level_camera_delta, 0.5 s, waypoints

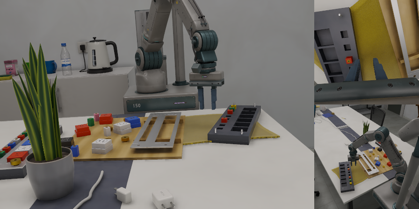R 159 268 1118, 1 100 0, -91 1 41, 31. Base. Camera 355, -2 22 98, 100 7 0

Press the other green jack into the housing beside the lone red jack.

R313499552500509501500 B500500500
